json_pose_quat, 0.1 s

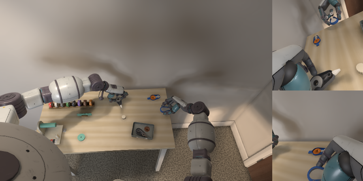R 712 -230 46, -29 66 -70, 92 40 -1, 18, tips 24 29 153, 23 87 155, 8 46 85. L 700 97 53, -1 0 -100, -60 80 1, 19, tips 24 -30 134, 26 -85 136, 9 -55 81. Base. Camera 45 -230 1171, 56 17 -82, 27 -96 -1
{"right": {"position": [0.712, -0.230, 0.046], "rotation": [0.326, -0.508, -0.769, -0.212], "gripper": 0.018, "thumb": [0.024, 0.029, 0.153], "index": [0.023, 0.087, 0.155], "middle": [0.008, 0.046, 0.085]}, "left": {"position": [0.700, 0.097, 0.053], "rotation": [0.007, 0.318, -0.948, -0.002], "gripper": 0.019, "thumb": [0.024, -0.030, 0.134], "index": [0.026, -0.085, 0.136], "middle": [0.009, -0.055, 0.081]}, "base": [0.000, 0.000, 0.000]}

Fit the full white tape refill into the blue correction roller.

{"right": {"position": [0.712, -0.230, 0.047], "rotation": [0.326, -0.508, -0.768, -0.212], "gripper": 0.003, "thumb": [0.026, 0.064, 0.142], "index": [0.029, 0.050, 0.142], "middle": [0.008, 0.047, 0.085]}, "left": {"position": [0.717, 0.064, 0.054], "rotation": [0.001, 0.443, -0.897, -0.002], "gripper": 0.003, "thumb": [0.024, -0.033, 0.132], "index": [0.026, -0.081, 0.134]}}
